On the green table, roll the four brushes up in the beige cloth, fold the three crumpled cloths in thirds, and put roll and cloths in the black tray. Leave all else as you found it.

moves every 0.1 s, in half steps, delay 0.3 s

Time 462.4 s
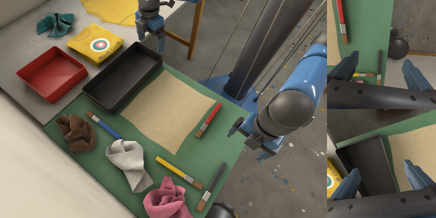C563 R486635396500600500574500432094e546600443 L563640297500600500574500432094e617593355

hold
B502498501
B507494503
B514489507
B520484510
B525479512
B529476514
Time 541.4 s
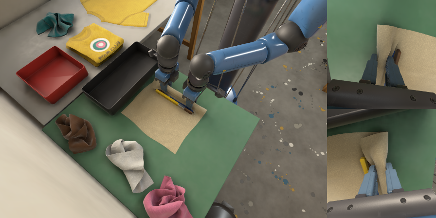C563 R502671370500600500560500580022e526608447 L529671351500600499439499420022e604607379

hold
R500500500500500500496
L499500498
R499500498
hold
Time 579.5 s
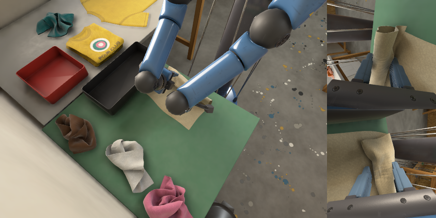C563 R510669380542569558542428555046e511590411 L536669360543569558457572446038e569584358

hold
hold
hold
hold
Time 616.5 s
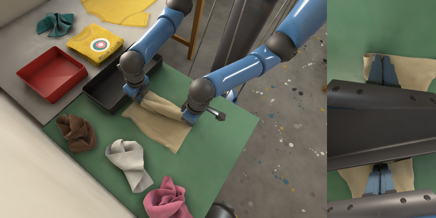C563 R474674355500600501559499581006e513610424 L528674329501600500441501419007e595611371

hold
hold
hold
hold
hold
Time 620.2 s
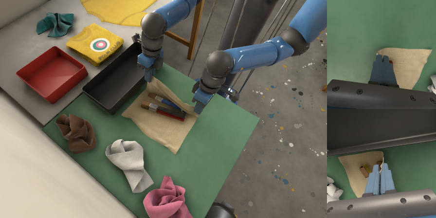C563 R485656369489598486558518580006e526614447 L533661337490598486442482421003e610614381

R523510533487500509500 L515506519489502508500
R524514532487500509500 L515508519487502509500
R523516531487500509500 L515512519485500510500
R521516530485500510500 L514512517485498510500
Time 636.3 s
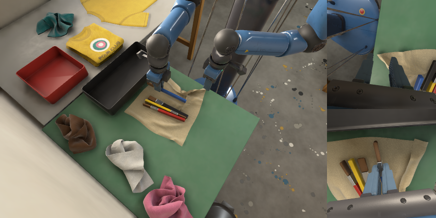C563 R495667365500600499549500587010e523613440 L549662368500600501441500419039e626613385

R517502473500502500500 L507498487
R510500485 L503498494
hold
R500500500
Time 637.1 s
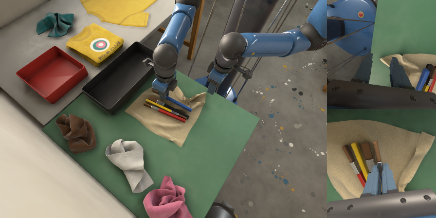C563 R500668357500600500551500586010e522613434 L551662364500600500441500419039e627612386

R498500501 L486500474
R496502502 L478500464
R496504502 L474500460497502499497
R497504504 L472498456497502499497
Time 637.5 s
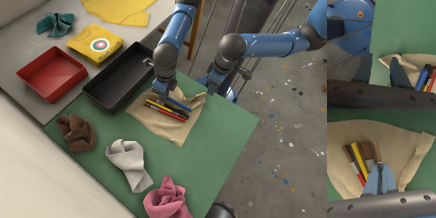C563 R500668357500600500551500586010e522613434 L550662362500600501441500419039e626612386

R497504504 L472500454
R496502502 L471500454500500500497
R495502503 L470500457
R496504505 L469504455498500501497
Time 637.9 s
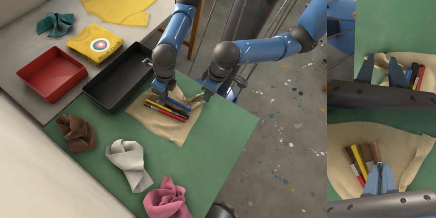C563 R499669358500600500551500586010e522613434 L545662353501600500441500420033e618613384

R495506507 L468508454
R494506506 L471510459500500500497
R494506506 L477514467
R494506506 L485524481498500501497
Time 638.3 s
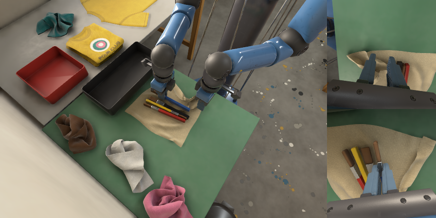C563 R499670359500600500551500586010e522613435 L538663343500600500441500420027e609614380

R495504507 L493534492
R497504506 L499540498500500500497
R496504505 L502540499
R497502504 L500526500500500500497
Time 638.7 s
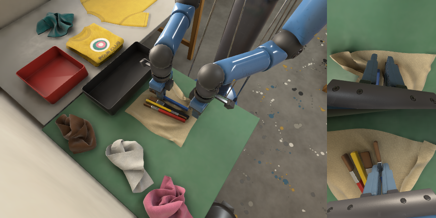C563 R497671360500600500551500586010e522613436 L533667337500600500440500420021e603613376

hold
L500500500498500501497
hold
L501498502500500500497
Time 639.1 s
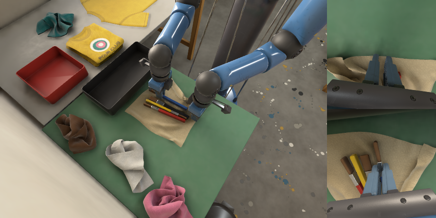C563 R496672361500600500551500586010e522613437 L533674336501600500440500420015e602613376

hold
hold
L500502500
L500508500
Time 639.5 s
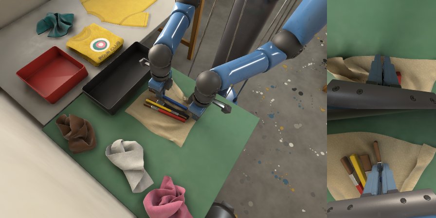C563 R496672361500600500551500586010e522613437 L533674337500600499440500420008e603613376

L500512500
L500512500500500500503
L502514499500500500497
hold
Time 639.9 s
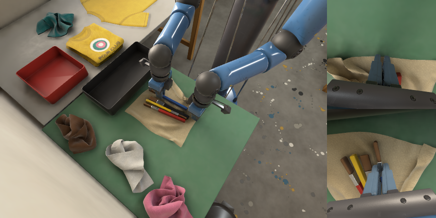C563 R496672361500600500551500586010e522613437 L533675337500600499440500420008e603613376

hold
L503514501500500500497
hold
hold
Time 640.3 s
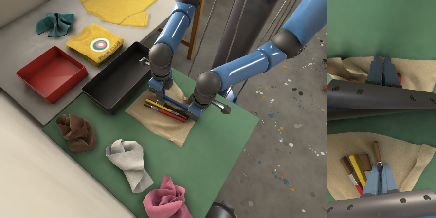C563 R497672361500600499551501586010e522613437 L533675336500600499440499420010e602613376

hold
hold
L503514501
hold
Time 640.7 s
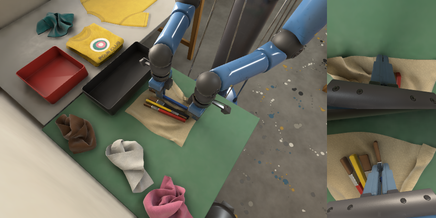C563 R497672361500600499551500586010e522613437 L533675336499600499440499420003e602613376

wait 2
R496500500
R492500502
R491500505
R493502504
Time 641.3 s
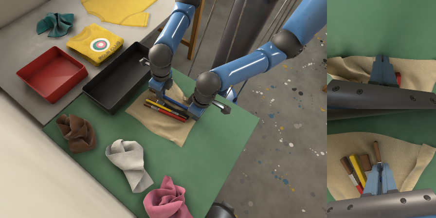C563 R496672361500600499551500586010e522613437 L533675336500600499440499420003e602613376

R494502501
R496500500
hold
hold
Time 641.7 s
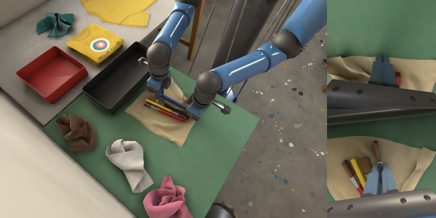C563 R495672362500600499551500586010e522613437 L533675336500600499440499420003e602613376

hold
R496500500
R494500501
R493500504
R493500504
R492500502
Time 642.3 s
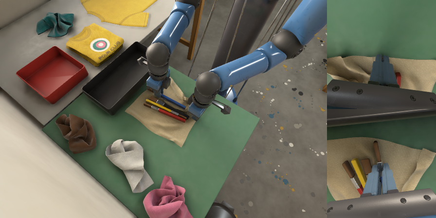C563 R494672362500600499551500586010e522613437 L533675336500600499440499420003e602613376

R494500501
hold
hold
hold
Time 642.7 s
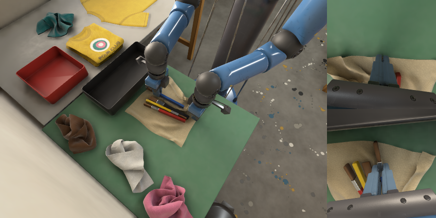C563 R493672363500600499551500586010e522613437 L533675336500600499440499420003e602613376

R497502499
R496502500
R492500502
R493500504
R493500504
R492500502
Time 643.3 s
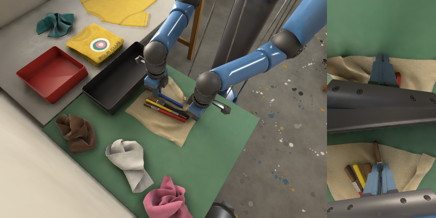C563 R492672363500600499551500586010e522613438 L533675336500600499440499420003e602613376

hold
hold
hold
R501490497 L503500501
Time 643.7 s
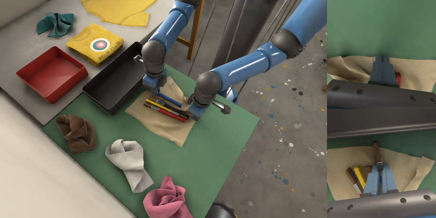C563 R491672364500600499551500586010e522613438 L533675336500600499440499420003e602613376

R503480496 L503486501
R504478495 L500474500
R507482496 L501468502500500500505
R511488494 L507472508
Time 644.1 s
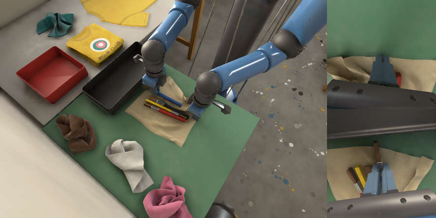C563 R491670364500600500551500586010e522613438 L533675336500600499440499420003e603613376

R516496491 L511480517500500500511
R520502487 L517484527
R524502485 L524486535500500500513
R525502484 L528488544
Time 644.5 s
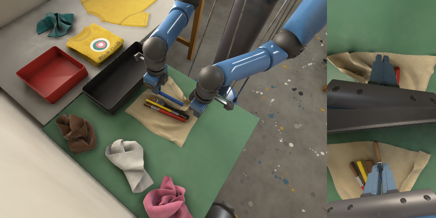C563 R492667363500600499551500586010e522613437 L534668338500600499440499420004e603613377

R524502485 L530490547500500500507
R518502488 L528494546
R511502492 L526496543502500499505
R506506494 L523500542
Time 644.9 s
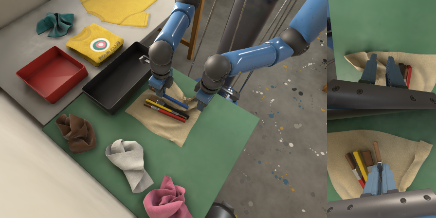C563 R498668359500600500551500586010e522613435 L540665347500600499440499420030e612614382

R504512498 L518504542500500500505
R502514499 L513508541
R503516501 L510510540
R502516499 L507510535
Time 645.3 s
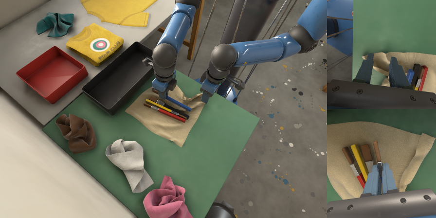C563 R500669358500600500551500586010e522613435 L545665356500600499440500420040e618613384

R500514500 L505508527
L503504514
L500500504502500499503
L500500500
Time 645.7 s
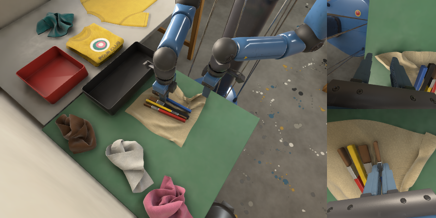C563 R500672358500600500551500586010e522613435 L547667364500600499440499420040e624613385

hold
hold
hold
R500500500500500500510
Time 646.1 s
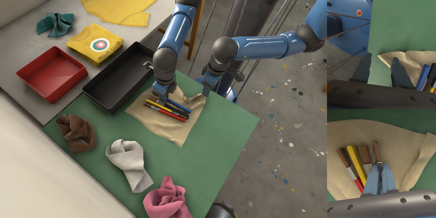C563 R500673358500600500551500586010e522613435 L547667365500600500440500420043e624613385

hold
hold
hold
hold
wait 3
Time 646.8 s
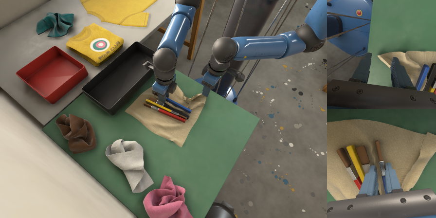C563 R500673358500600500551500586020e522613435 L547667365500600500440500420043e624613385

R501474502
R501452502500502500503
R502460508
R502480517500506500513
R505492534502512499500
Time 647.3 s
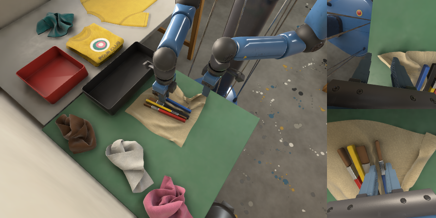C563 R500671358500600500551500586020e522613435 L547667365500600500440500420043e624613385

R507494551502518499512
R512496564500522500500
R516498567500526500503
R518500563500528500500
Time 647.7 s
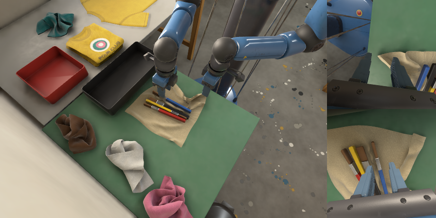C563 R501665362500600500555500583033e523613438 L547667365500600500440500420043e624613385

R521504555500526500500
R523510547502526499500
R521514539502526499500
R512512523500516500500
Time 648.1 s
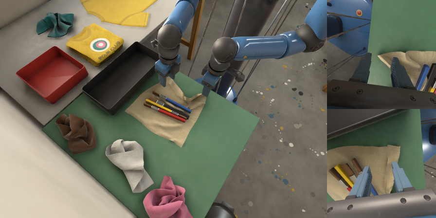C563 R504664376500600499570500571045e527613452 L547667365500600500440500420043e624613385

hold
hold
hold
R500502487500500500497 L498504501
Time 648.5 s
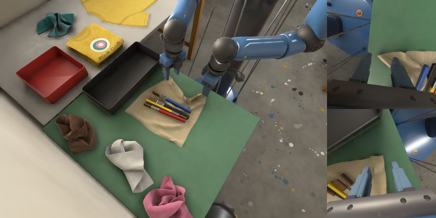C563 R508667384500600500581500558045e530612461 L547667365500600500440500420043e624613385

R500506475501502502500 L498508501
R498510467 L498510501
R498510467 L498512501501498502500
R497510474500502500497 L498512501
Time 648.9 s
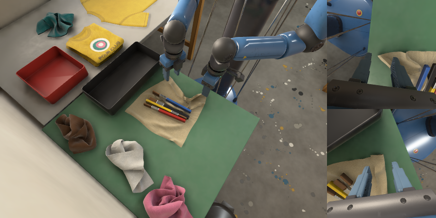C563 R508667382500600500581500558045e529612460 L547668365500600500440500420043e624613385

R499512485 L501512502
R499514494500500500497 L501512502
R500514500 L501512502
R500514500499500498497 L500512500
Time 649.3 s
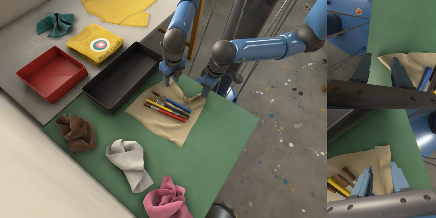C563 R507670376500600500582500557040e527613453 L547671365500600500441500419043e624613385

R500514500 L500512500
R500512500500500500500 L500510500
R500508500 L500508500
R500504500
